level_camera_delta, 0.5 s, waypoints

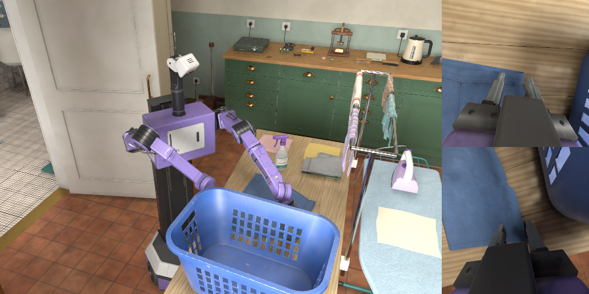R 8 1190 1266, 40 89 -20, -46 0 -89, 44. L 323 1189 1204, 33 93 -17, -46 0 -89, 46. Base. Camera 2032, 0 53 85, 100 1 0

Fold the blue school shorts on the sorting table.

R496507499500500500505 L496508501500500500503 B500500500
